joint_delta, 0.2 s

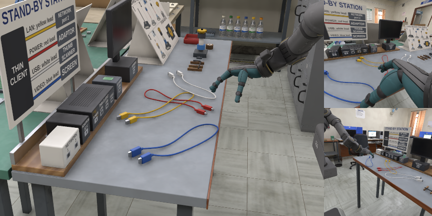R joints -49 43 -90 143 120 63 -60, 429 -126 112, 47 47 -75, 71 -70 0, 81, tips 13 -10 103, 18 89 104, 3 90 105. Torso joints 516. Base. Camera 441 927 552, 14 -89 -43, -99 -17 2

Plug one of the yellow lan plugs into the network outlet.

R499500498501499501500500t500500500i500500500m500500500 B555506500
